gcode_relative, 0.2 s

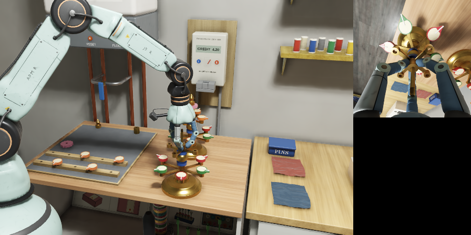R 285 -431 168, 0 -5 -100, 100 -7 0, 16, tips 0 -15 146, 15 9 146, -14 8 146. Base. Camera -695 -660 676, 90 23 -38, 25 -97 0

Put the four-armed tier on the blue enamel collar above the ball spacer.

G91 G1 X0.0 Y0.0 Z-1.4 A0.0 B0.0 C0.0 S1.8
M100 (thumb) -0.5 -11.4 5.3
M100 (index) 14.8 8.4 10.0
M100 (middle) -12.6 7.9 7.7
